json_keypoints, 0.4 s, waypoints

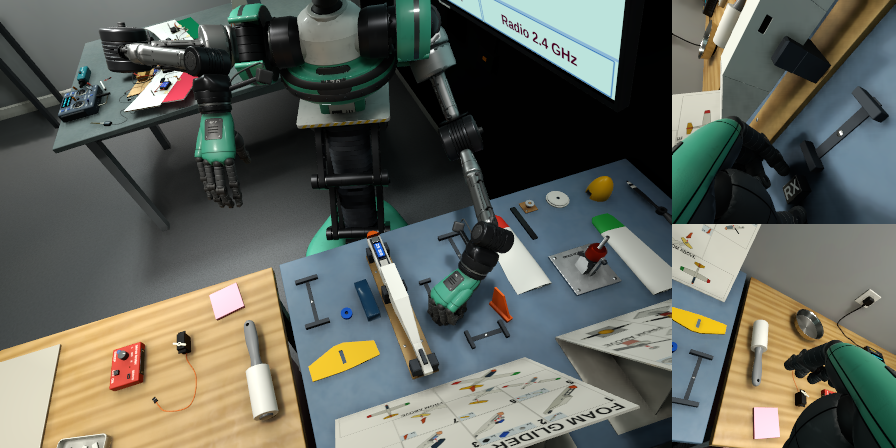R 470 -165 333, 0 0 -100, 100 0 0, 96, tips 15 -12 123, 21 106 124, 4 106 125, -13 107 122, -28 104 102. L 635 255 15, 32 14 -94, -38 93 0, 19, tips 15 -23 124, 15 -70 125, 6 -43 74, -10 -40 66, -21 -39 59. Base. Camera 984 132 861, -59 -14 -79, -5 99 -14
{"right": {"points": [470.3, -164.8, 453.5, 412.2, -164.6, 333.5, 528.2, -164.6, 333.4], "thumb": [14.9, -12.0, 123.1], "index": [21.1, 105.6, 124.2], "middle": [3.9, 106.3, 125.3], "ring": [-12.6, 106.7, 121.6], "little": [-28.2, 104.4, 102.2]}, "left": {"points": [595.8, 238.8, 127.0, 627.5, 273.2, 14.8, 642.1, 237.4, 14.6], "thumb": [14.6, -22.9, 124.3], "index": [15.1, -70.0, 124.9], "middle": [6.5, -43.2, 74.3], "ring": [-10.0, -40.0, 66.1], "little": [-21.4, -38.5, 59.3]}, "base": [0.0, 0.0, 0.000]}

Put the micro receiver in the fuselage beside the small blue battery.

{"right": {"points": [471.6, -164.5, 453.2, 413.4, -164.3, 333.3, 529.4, -164.3, 333.1]}, "left": {"points": [592.4, 239.3, 127.9, 624.8, 269.6, 15.5, 635.9, 242.1, 15.2], "thumb": [14.5, -30.1, 124.3], "index": [14.7, -64.8, 125.2], "middle": [6.3, -43.3, 74.0], "ring": [-10.0, -40.0, 66.3], "little": [-20.9, -38.6, 58.6]}, "base": [0.1, 0.1, 0.000]}
